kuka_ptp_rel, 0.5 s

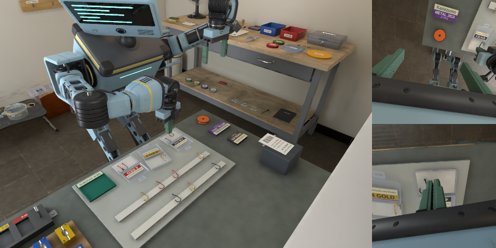R joints 129 18 -96 114 94 -84 -95, 404 -19 47, -1 0 -100, -17 99 1, 1. L joints 153 45 -80 103 120 -114 66, 429 227 317, 0 0 -100, 0 -100 0, 110. Torso joints 320. Base. Camera 1045 -602 687, -56 60 -57, 72 69 2

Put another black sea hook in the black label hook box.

R: PTP_REL {A1 -1.83, A2 -0.12, A3 -1.41, A4 0.13, A5 -2.46, A6 1.12, A7 -0.08}
R: GRIP(0.0)
